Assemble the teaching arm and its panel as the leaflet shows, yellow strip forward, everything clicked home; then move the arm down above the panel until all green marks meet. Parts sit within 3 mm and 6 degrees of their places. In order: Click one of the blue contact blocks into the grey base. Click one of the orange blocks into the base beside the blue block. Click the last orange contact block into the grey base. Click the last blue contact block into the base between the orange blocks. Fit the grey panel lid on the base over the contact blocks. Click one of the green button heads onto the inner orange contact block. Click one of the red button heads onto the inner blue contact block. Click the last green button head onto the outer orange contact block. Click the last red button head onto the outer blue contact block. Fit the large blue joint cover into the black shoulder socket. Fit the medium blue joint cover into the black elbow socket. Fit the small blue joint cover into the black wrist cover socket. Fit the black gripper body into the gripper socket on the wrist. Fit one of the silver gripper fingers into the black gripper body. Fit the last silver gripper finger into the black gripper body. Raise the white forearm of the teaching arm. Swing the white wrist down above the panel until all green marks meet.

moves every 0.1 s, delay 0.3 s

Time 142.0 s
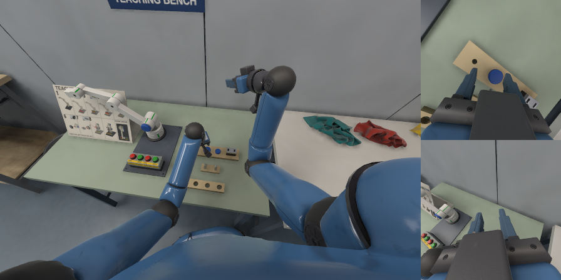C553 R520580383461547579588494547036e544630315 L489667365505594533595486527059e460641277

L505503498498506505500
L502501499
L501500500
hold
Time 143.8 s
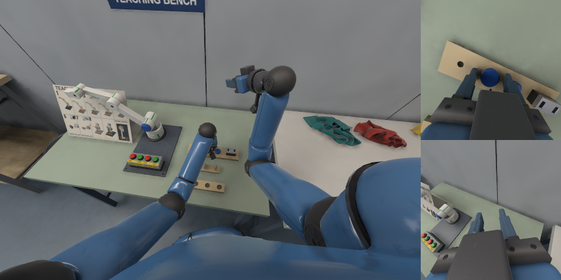C553 R520580383461547579588494547036e544630315 L494676366497597525599500511056e464638280

L500499500500500500490
L500498500500500500490
L500492500500500500490
L500485500
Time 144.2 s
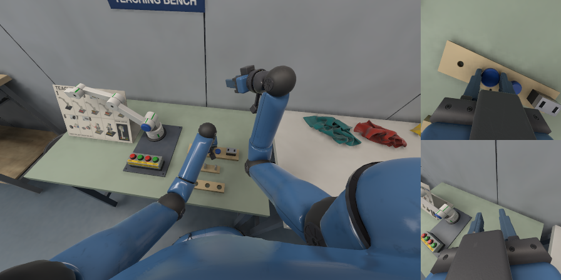C553 R520580383461547579588494547036e544630315 L494676366497597525599500511040e464638280

L500480500
L499479500501499500500
L494483501503498498500
L487488503506498496500
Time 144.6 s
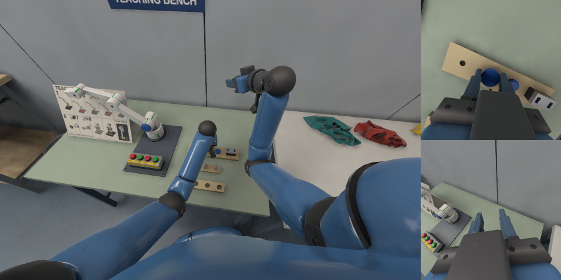C553 R520580383461547579588494547036e544630315 L494669366497597526599500511040e465637281

L479488504509497494500
L472485505511495493500
L466483506513495492500
L462483505514495491500
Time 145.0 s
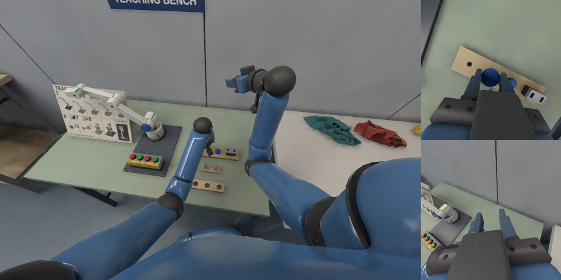C553 R520581383461547579588494547036e544630315 L486662367503593536598491515040e461639279

L459483505514494491500
L458482506514494491500
L457482505514494492500
L456483504514493492500
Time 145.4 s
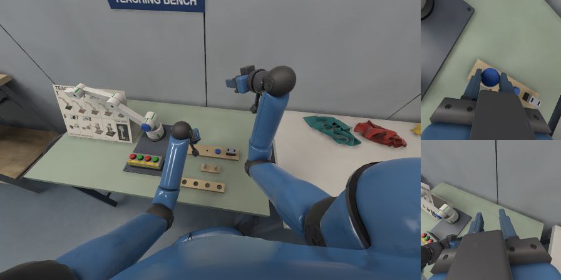C553 R520580383461547579588494547036e544630315 L469655370511583555594474520040e451645271

L455483504514493491500
L455482504514494491500
L455481503514494492500
L455481503514493492500
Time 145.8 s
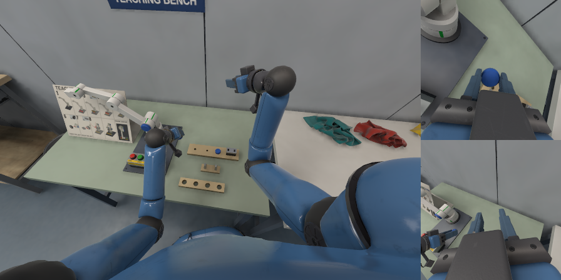C553 R520580383461547579588494547036e544630315 L452648372515569571589459522040e443649262

L455482503514493492500
L456482502514493492500
L456481501514493492500
L455481501514493492500
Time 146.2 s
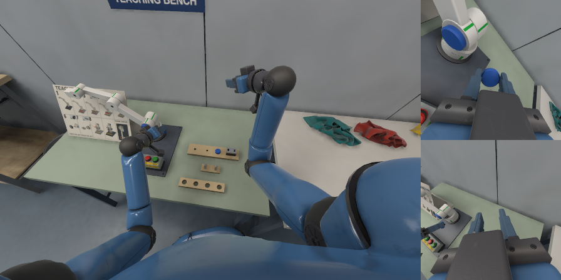C553 R520580383461547579588494547036e544630315 L429638373515548587579442519040e438651256

L455481501515493492500
L456481501515493492500
L456482501514493492500
L457482501514493492500
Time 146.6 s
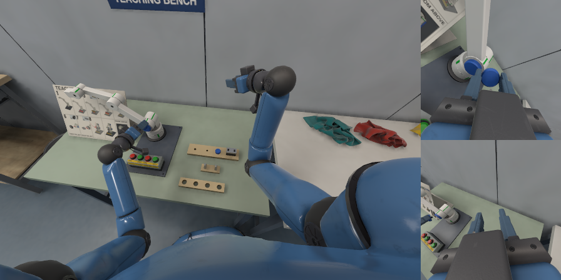C553 R520580383461547579588494547036e544630315 L411631374511529595570430513040e434651253

L459482501514493492500
L461483502514493492500
L465484503513493492500
L471487503511494493500
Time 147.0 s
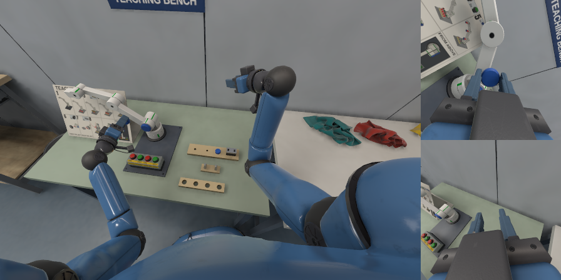C553 R520580383461547579588494547036e544630315 L390622374501504600558419502040e430651254

L480490503508496495500
L487493503506497496500
L494497501503498498500
L499499500
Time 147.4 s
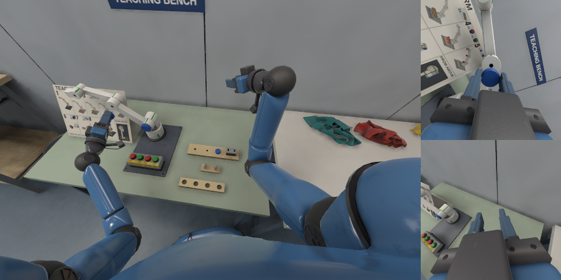C553 R520580383461547579588494547036e544630315 L379617376494490599551414494040e427649256

hold
hold
L502500507
L503500514
L503499516
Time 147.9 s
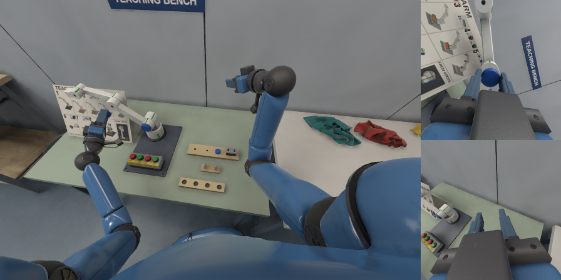C553 R520580383461547579588494547036e544630315 L377616376492487599550414493040e426649256

L503499516
L502500513
L502500510
L502500509
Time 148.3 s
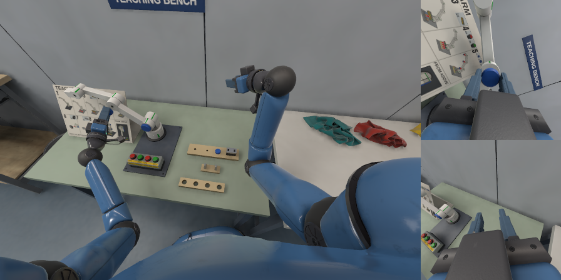C553 R520581383461547579588494547036e544630315 L379616383492487599550414493040e425648261

L501499509
hold
hold
L500499502
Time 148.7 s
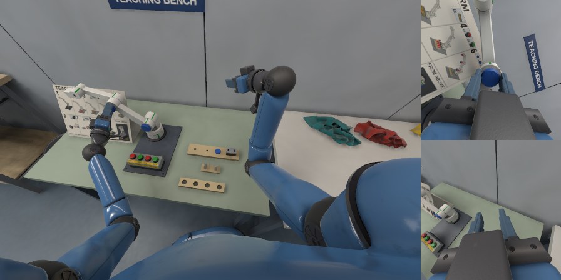C553 R520580383461547579588494547036e544630315 L379616387492487599550414493040e424646264

hold
R500500500
L500499505
L500499508
L500499510
L500499512
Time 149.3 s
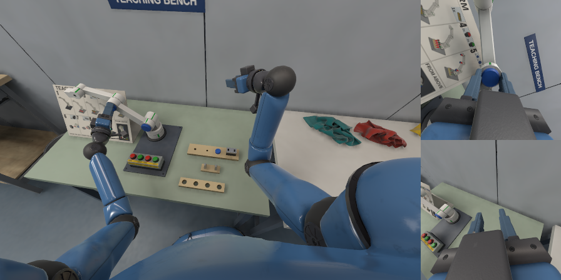C553 R520580383461547579588494547036e544630316 L379616388493487599550413493040e424646265

L500498512
hold
L500499507
L500499503
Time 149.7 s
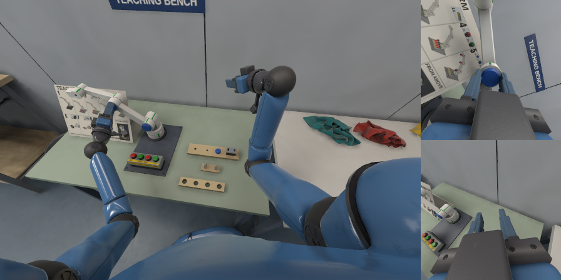C553 R520580384461547579588494547036e544630316 L379616389493487599550413493040e424646266

L500499500
L500500498
L501500498
hold
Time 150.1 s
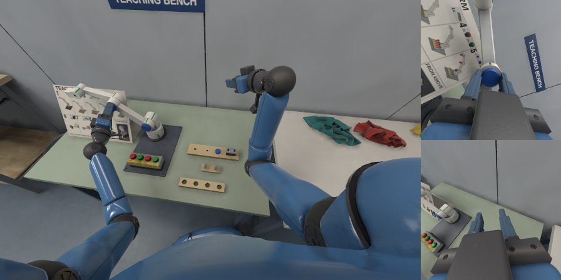C553 R520580383461547579588494547036e545630315 L379616387492487599550414493040e424646264

hold
L501500498500500500510
L501500498500500500509
hold
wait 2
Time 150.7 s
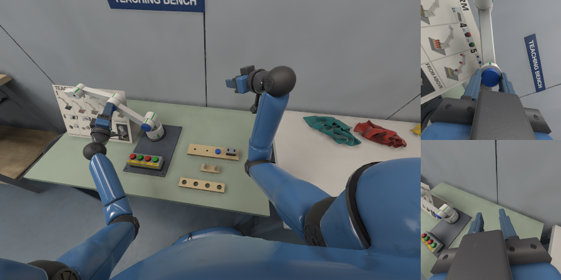C553 R520581383461547579588494547036e544630315 L379616387492487599550414493040e424646263

L500499498
L500499494
L501501486
L502503481
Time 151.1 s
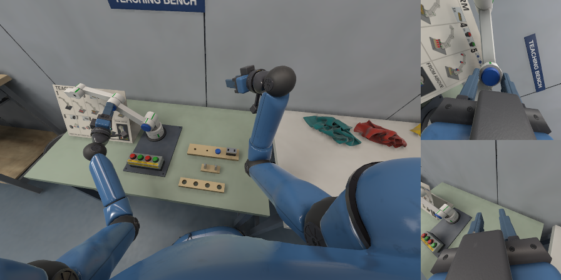C553 R520580383461547579588494547036e544630315 L379616387492487599550413493049e424647263

L503503480
L507503485498502502500
L513505491496504504500
L521508495494506506500
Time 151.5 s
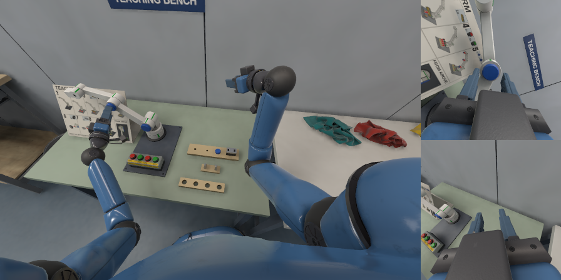C553 R520580383461547579588494547036e544630315 L380618379492487599550413493049e427649257

L530511496492508509500
L537514495490509511500
L541515495489509511500
L543515496489509511500
